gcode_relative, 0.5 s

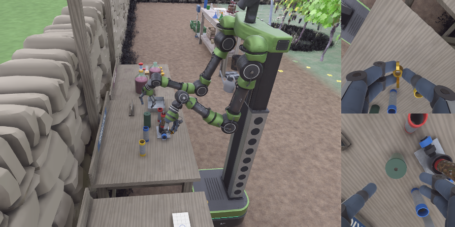R 616 -209 1034, 1 0 -100, -87 49 -1, 68, tips 0 -44 145, 12 42 146, -12 41 147. L 482 204 1087, 0 0 -100, 84 54 0, 5, tips 0 14 144, 12 -9 146, -12 -7 145. Base. Camera 648 1375 2016, -11 -82 -56, -99 11 4

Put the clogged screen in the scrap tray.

T1 G91 G1 X-81.8 Y60.2 Z15.6 A-0.2 B-0.1 C10.2 S68.4
T2 G91 G1 X0.0 Y0.0 Z0.0 A0.0 B0.0 C0.0 S0.0
T2 M100 (middle) 0.0 -1.2 1.0
